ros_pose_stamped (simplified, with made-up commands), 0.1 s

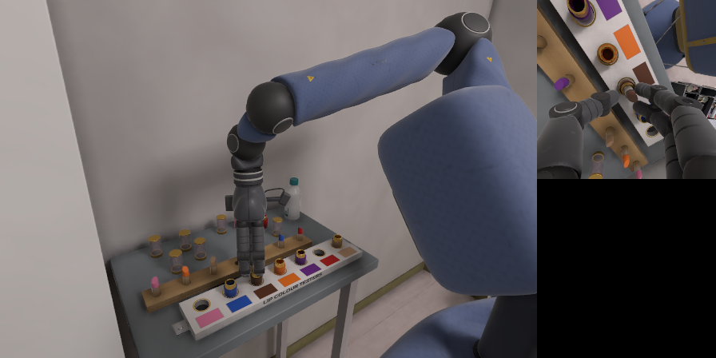R 471 66 63, -16 1 -99, -92 37 15, 21, tips 0 -22 177, 15 22 178, -15 21 178. Base. Camera -24 258 469, 85 -39 -37, -41 -91 2
pose: {position: {x: 0.4712, y: 0.0655, z: 0.0633}, orientation: {x: 0.558, y: -0.826, z: -0.048, w: 0.063}}
gripper: {position: 0.0211}
thumb: {thumb_x: 0.0000, thumb_y: -0.0223, thumb_z: 0.1765}
index: {index_x: 0.0152, index_y: 0.0216, index_z: 0.1782}
middle: {middle_x: -0.0152, middle_y: 0.0211, middle_z: 0.1780}
base: {forward: 0.0000, left: 0.0000, turn_left: 0.000}

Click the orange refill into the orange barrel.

pose: {position: {x: 0.4714, y: 0.0652, z: 0.0740}, orientation: {x: 0.558, y: -0.826, z: -0.048, w: 0.063}}
gripper: {position: 0.0264}
thumb: {thumb_x: 0.0000, thumb_y: -0.0253, thumb_z: 0.1765}
index: {index_x: 0.0152, index_y: 0.0236, index_z: 0.1782}
middle: {middle_x: -0.0152, middle_y: 0.0237, middle_z: 0.1780}
base: {forward: -0.0002, left: 0.0000, turn_left: 0.000}
